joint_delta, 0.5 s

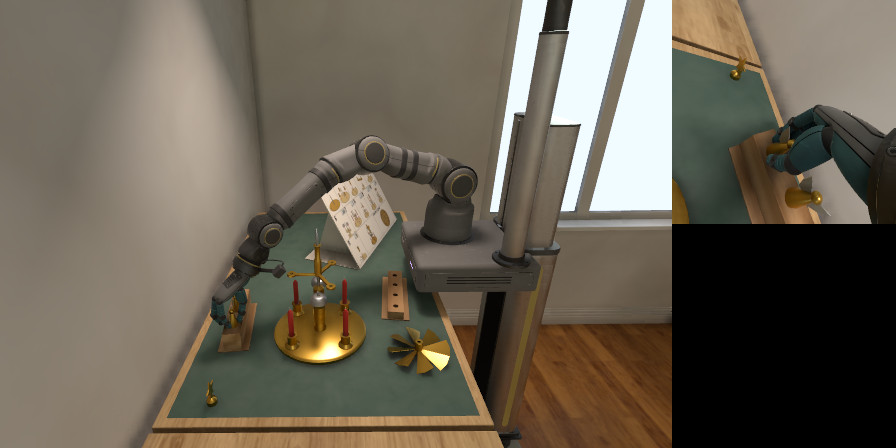R joints -13 64 24 61 -27 23 3, 613 301 866, 0 0 -100, 81 58 0, 16, tips 13 23 105, 20 50 106, 6 52 105. Torso joints 573. Base. Camera 364 1015 1414, 1 -92 -40, -100 -1 -1

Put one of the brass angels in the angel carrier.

R504444507512512544509484t501509498i499497498m500495498 B500500500
